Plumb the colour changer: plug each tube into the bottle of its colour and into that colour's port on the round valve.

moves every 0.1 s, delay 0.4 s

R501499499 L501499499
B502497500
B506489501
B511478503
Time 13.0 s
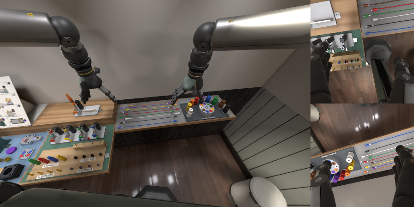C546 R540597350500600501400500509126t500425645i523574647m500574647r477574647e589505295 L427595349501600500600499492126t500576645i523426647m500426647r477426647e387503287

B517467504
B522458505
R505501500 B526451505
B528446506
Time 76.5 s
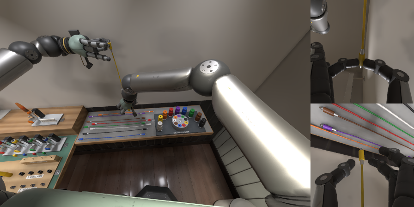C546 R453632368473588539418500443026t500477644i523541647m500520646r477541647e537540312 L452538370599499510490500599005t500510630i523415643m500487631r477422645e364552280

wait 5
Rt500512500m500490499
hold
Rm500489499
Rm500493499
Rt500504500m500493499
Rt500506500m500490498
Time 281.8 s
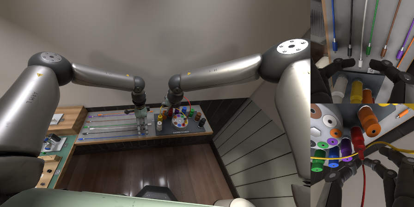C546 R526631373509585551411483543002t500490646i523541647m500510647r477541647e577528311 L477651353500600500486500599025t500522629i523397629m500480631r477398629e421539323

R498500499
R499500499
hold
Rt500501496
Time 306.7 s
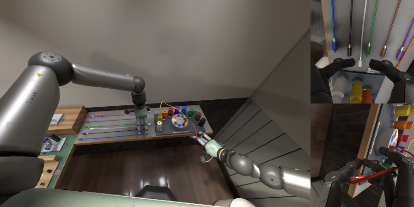C546 R561654319461563567462423551000t500492644i523541647m500507645r477540647e643564238 L477651353500600500486500599025t500522629i523397629m500480631r477398629e421539323

R499499499t500489500i500509500m500506500r500509500
Rt500485503m500509502
Rt500480505m500510503
Rt500480504m500511503
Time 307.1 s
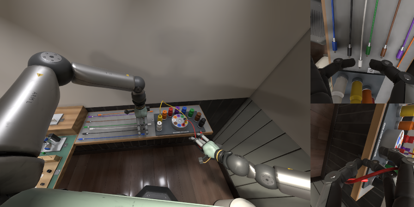C546 R561657318463564567462424552000t500492644i523541647m500507645r477540647e642565240 L477651353500600500486500599025t500522629i523397629m500480631r477398629e421539323

Rt500480502m500510501
Rt500479501m500509501
Rt500479499m500509500
Rt500479498m500510500
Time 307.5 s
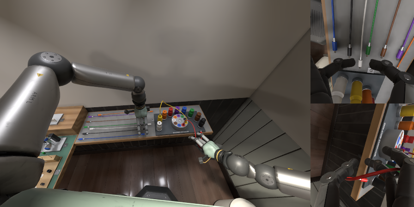C546 R561657318463564567462424552016t500480646i523548647m500514647r477548647e642565240 L477651354500600500486500599025t500522629i523397629m500480631r477398629e421539323

Rt500479497m500509500
Rt500483497m500510500
Rt500487498m500510500
Rt500490498m500510499
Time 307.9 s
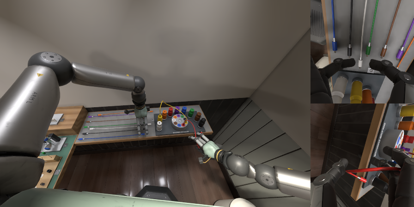C546 R561657318463564567462424552050t500457649i523549647m500525648r477549647e642565240 L477651354500600500486500599025t500522629i523397629m500480631r477398629e421539323

Rt500492499m500509499
Rm500509499
Rt500497499m500507499
hold
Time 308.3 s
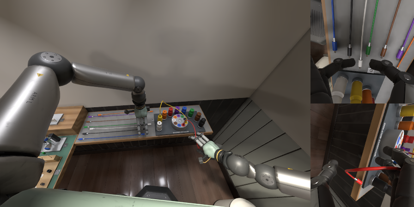C546 R561657318463564567462424552082t500437646i523549647m500536648r477549647e642565240 L477651353500600500486500599025t500522629i523397629m500480631r477398629e421539323

hold
Rt500501500
hold
hold
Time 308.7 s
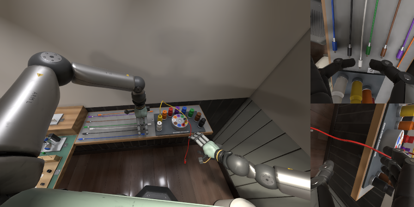C546 R561657318463564567462424552098t500430645i523549647m500546647r477549647e642565240 L477651353500600500486500599025t500522629i523397629m500480631r477398629e421539323

hold
hold
hold
hold
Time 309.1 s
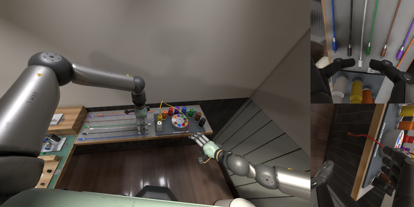C546 R561657318463564567462424552101t500430645i523549647m500549647r477549647e642565240 L477651354500600500486500599025t500522629i523397629m500480631r477398629e421539323

hold
hold
hold
hold
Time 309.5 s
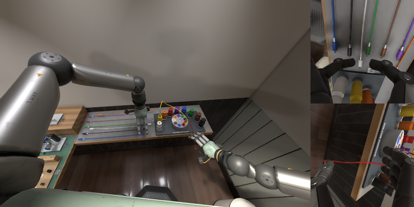C546 R561657318463564567462424552101t500430645i523549647m500549647r477549647e642565240 L477651354500600500486500599025t500522629i523397629m500480631r477398629e421539323

hold
hold
hold
hold
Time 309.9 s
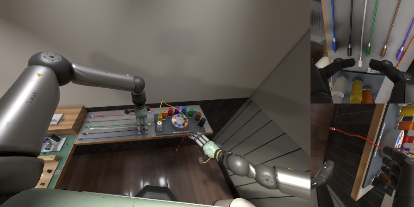C546 R561657318463564567462424552101t500430645i523549647m500549647r477549647e642565240 L477651354500600500486500599025t500522629i523397629m500480631r477398629e421539323

hold
hold
hold
hold
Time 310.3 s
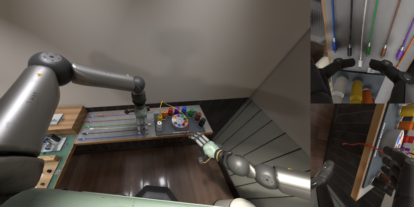C546 R561657318463564567462424552101t500430645i523549647m500549647r477549647e642565240 L477651354500600500486500599025t500522629i523397629m500480631r477398629e421539323

hold
hold
hold
hold
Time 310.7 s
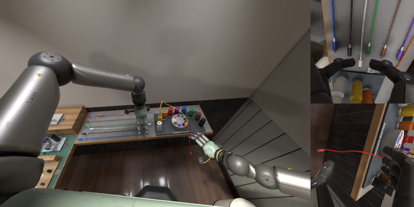C546 R561657318463564567462424552101t500430645i523549647m500549647r477549647e642565240 L477651354500600500486500599025t500522629i523397629m500480631r477398629e421539323

hold
hold
hold
hold
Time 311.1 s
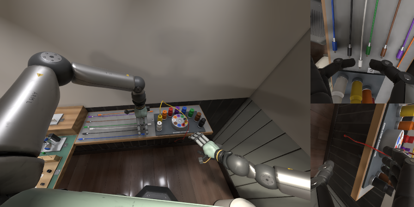C546 R561657318463564567462424552101t500430645i523549647m500549647r477549647e642565240 L477651354500600500486500599025t500522629i523397629m500480631r477398629e421539323

hold
hold
hold
hold
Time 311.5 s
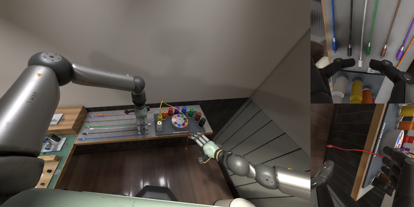C546 R561657318463564567462424552101t500430645i523549647m500549647r477549647e642565240 L477651354500600500486500599025t500522629i523397629m500480631r477398629e421539323

hold
hold
hold
hold
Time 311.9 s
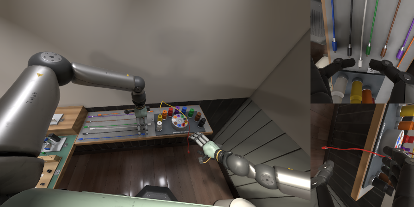C546 R561657318463564567462424552101t500430645i523549647m500549647r477549647e642565240 L477651354500600500486500599025t500522629i523397629m500480631r477398629e421539323

hold
hold
hold
hold
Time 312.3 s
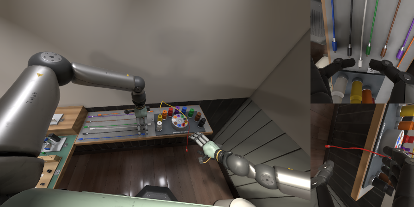C546 R561657318463564567462424552101t500430645i523549647m500549647r477549647e642565240 L477651354500600500486500599025t500522629i523397629m500480631r477398629e421539323

hold
hold
hold
hold
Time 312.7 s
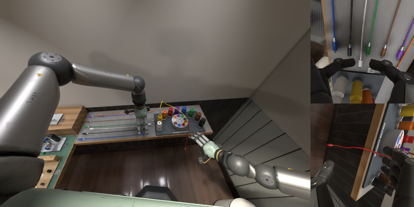C546 R561657318463564567462424552101t500430645i523549647m500549647r477549647e642565240 L477651354500600500486500599025t500522629i523397629m500480631r477398629e421539323

hold
hold
hold
hold
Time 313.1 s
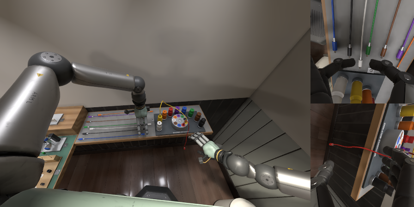C546 R561657318463564567462424552101t500430645i523549647m500549647r477549647e642565240 L477651354500600500486500599025t500522629i523397629m500480631r477398629e421539323

hold
hold
hold
hold
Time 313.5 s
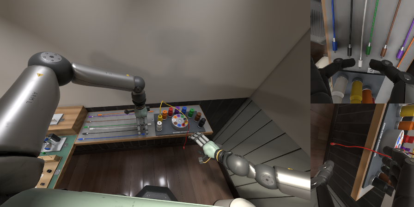C546 R561657318463564567462424552101t500430645i523549647m500549647r477549647e642565240 L477651354500600500486500599025t500522629i523397629m500480631r477398629e421539323

hold
hold
hold
hold
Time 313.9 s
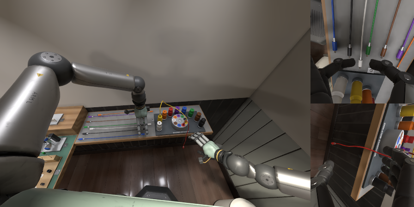C546 R561657318463564567462424552101t500430645i523549647m500549647r477549647e642565240 L477651354500600500486500599025t500522629i523397629m500480631r477398629e421539323

hold
hold
hold
hold
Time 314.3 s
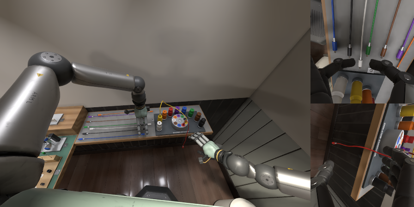C546 R561657318463564567462424552101t500430645i523549647m500549647r477549647e642565240 L477651354500600500486500599025t500522629i523397629m500480631r477398629e421539323

hold
hold
hold
Rt500509501i500492500m500487500r500492500
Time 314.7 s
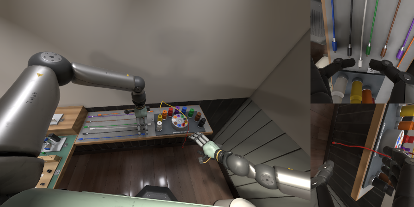C546 R561657318463564567462424552101t500430645i523549647m500549647r477549647e642565240 L477651354500600500486500599025t500522629i523397629m500480631r477398629e421539323

Rt500522505
Rt500522504m500488500
Rt500522503m500490500
Rt500521501m500490500
Rt500518499m500491500
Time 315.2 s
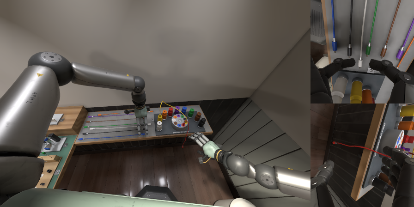C546 R561657318463564567462424552097t500432645i523548647m500547647r477548647e642565240 L477651354500600500486500599025t500522629i523397629m500480631r477398629e421539323

Rt500515498m500491500
Rt500512497
Rt500510497
hold
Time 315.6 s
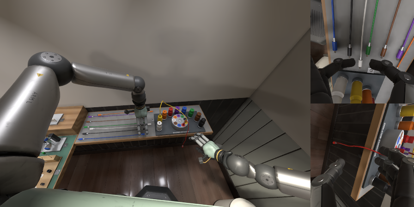C546 R561657318463564567462424552058t500456649i523542647m500532647r477542647e642565240 L477651354500600500486500599025t500522629i523397629m500480631r477398629e421539323

Rt500504498
hold
R500498498500499499500
R503495491500496496500
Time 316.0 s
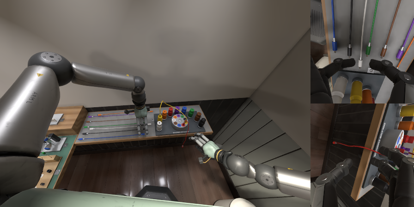C546 R561657318463564567462424552036t500470647i523542647m500524647r477541647e642565240 L477651354500600500486500599025t500522629i523397629m500480631r477398629e421539323

R506493485501492492500
R507503484502487486500
R505516487503484482500
R502527491503483481500
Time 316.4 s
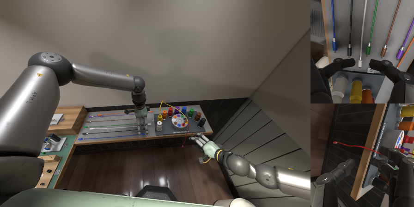C546 R561657318463565566460424552029t500476645i523542647m500523647r477541647e643565240 L477651353500600500486500599025t500522629i523397629m500480631r477398629e421539323

R500533495503482480500
R499534497503482480500
R498533497503482480500
R497530499503482480500
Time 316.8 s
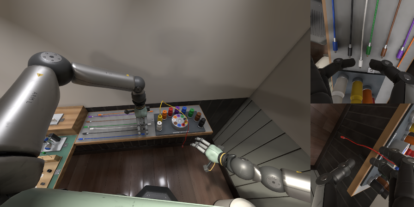C546 R564661312465571561435434539029t500476645i523542647m500523647r477541647e643563236 L477651354500600500486500599025t500522629i523397629m500480631r477398629e421539323

R496528502503482480500
R496527505503482480500
R495526507503482479500
R495525507503482479500
